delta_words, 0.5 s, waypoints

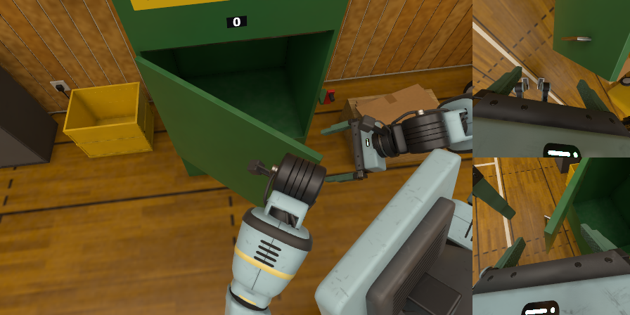R 197 634 348, -71 69 17, 2 -21 98, 110. L 92 640 236, 5 98 19, 71 -17 69, 110. Camera 1567, -4 88 48, 100 5 0

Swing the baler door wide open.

R right 50 up 17 away 10 tipnear 2 cw 6 tipright 1 L right 17 up 9 away 57 tipaway 17 cw 13
